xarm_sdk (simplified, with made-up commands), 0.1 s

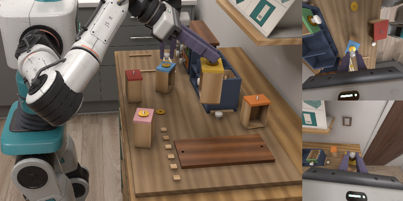R 483 -349 346, 81 -11 -57, -14 -99 -1, 24. L 448 66 164, 1 26 -96, -100 4 0, 24. Base. Camera 209 -1181 724, 13 85 -51, 99 -14 2
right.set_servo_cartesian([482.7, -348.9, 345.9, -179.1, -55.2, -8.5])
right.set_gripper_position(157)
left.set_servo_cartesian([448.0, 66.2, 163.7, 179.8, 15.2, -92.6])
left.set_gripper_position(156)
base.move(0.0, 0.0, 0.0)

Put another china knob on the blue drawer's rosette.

right.set_servo_cartesian([482.6, -348.8, 346.2, -179.1, -55.2, -8.5])
right.set_gripper_position(0)
left.set_servo_cartesian([448.0, 67.2, 157.7, 179.8, 15.2, -92.6])
left.set_gripper_position(0)
